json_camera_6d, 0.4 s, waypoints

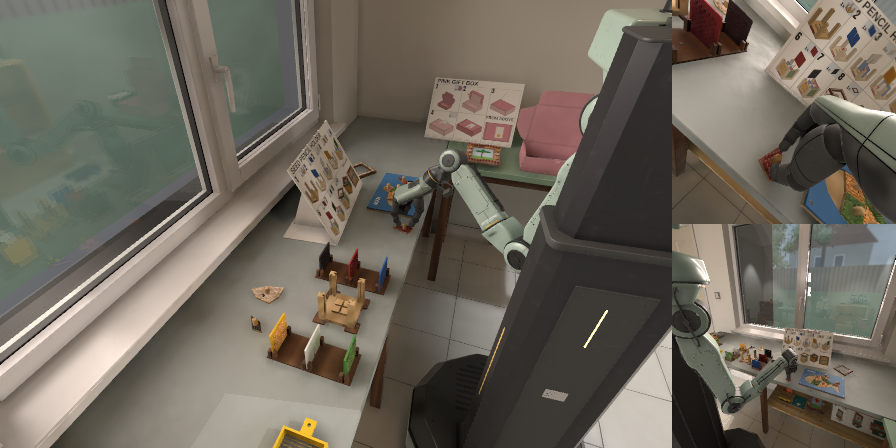R 238 -8 1268, 2 81 59, -98 -9 16, 12, tips 20 34 149, 20 78 151, 8 52 89, -13 48 80. Base. Camera 779, -2 -81 -59
{"arm": {"position": [0.238, -0.008, 1.268], "rotation": [-0.182, 0.584, -0.791, -0.983, -0.093, 0.158], "gripper": 0.012, "thumb": [0.020, 0.034, 0.149], "index": [0.020, 0.078, 0.151], "middle": [0.008, 0.052, 0.089], "ring": [-0.013, 0.048, 0.080]}, "base": [0.000, 0.000, 0.000]}

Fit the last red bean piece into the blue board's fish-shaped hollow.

{"arm": {"position": [0.238, -0.004, 1.272], "rotation": [-0.185, 0.583, -0.791, -0.983, -0.094, 0.160], "gripper": 0.010, "thumb": [0.020, 0.035, 0.149], "index": [0.020, 0.075, 0.151], "middle": [0.008, 0.052, 0.089], "ring": [-0.013, 0.048, 0.080]}, "base": [0.000, 0.000, 0.000]}
